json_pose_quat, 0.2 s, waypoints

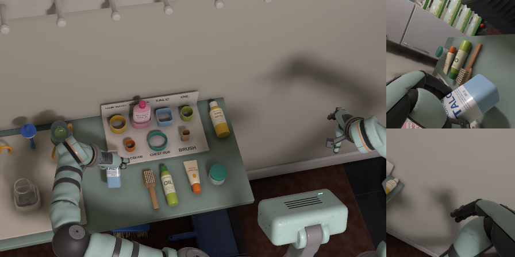R 464 -134 361, 0 0 -100, 100 0 0, 81, tips 13 -10 103, 18 89 104, 3 90 105. L 475 449 72, 28 -6 -96, -5 100 -7, 35, tips 13 -14 105, 17 -61 106, 3 -62 105. Base. Camera -267 387 1682, 48 -10 -87, 0 -99 11
{"right": {"position": [0.464, -0.134, 0.361], "rotation": [0.000, -0.707, -0.707, 0.000], "gripper": 0.081, "thumb": [0.013, -0.010, 0.103], "index": [0.018, 0.089, 0.104], "middle": [0.003, 0.090, 0.105]}, "left": {"position": [0.475, 0.449, 0.072], "rotation": [0.138, -0.030, 0.989, -0.033], "gripper": 0.035, "thumb": [0.013, -0.014, 0.105], "index": [0.017, -0.061, 0.106], "middle": [0.003, -0.062, 0.105]}, "base": [0.000, 0.000, 0.000]}

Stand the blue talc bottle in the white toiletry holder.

{"left": {"position": [0.504, 0.422, 0.083], "rotation": [0.214, -0.014, 0.976, -0.046], "gripper": 0.020, "thumb": [0.015, -0.037, 0.099], "index": [0.017, -0.046, 0.102], "middle": [0.003, -0.054, 0.103]}}
